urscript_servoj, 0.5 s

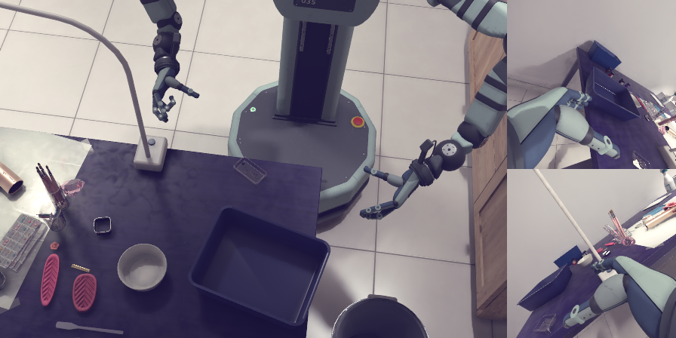R joints 120 103 -16 121 -62 -12 -40, 345 -321 85, 64 77 -6, 77 -64 1, 81, tips 13 -11 103, 20 89 104, 5 90 105, -9 33 55. L joints 105 49 26 96 -35 -11 10, 545 144 130, -3 -99 -17, -95 -2 30, 81, tips 13 10 103, 18 -89 104, 3 -89 105, -11 -90 102. Torso joints 663. Camera 1265 -34 1434, -49 -5 -87, -13 99 2
servoj([2.0906, 1.8017, -0.2819, 2.1071, -1.0832, -0.2069, -0.7059]) # right
rq_move(0) # right
set_thumb([0.013, -0.011, 0.103]) # right
set_index([0.020, 0.089, 0.104]) # right
set_middle([0.005, 0.090, 0.105]) # right
set_ring([-0.009, 0.033, 0.055]) # right
servoj([1.8378, 0.8501, 0.4574, 1.6829, -0.6087, -0.1964, 0.1717]) # left
rq_move(0) # left
set_thumb([0.013, 0.010, 0.103]) # left
set_index([0.018, -0.089, 0.104]) # left
set_middle([0.003, -0.089, 0.105]) # left
set_ring([-0.011, -0.090, 0.102]) # left
set_torso([0.663])

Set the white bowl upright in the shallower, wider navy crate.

servoj([2.0784, 1.7646, -0.2948, 2.1235, -1.1231, -0.1906, -0.7008]) # right
set_thumb([0.013, -0.010, 0.103]) # right
servoj([1.8584, 0.8594, 0.4593, 1.6969, -0.5918, -0.1982, 0.1727]) # left
set_torso([0.645])
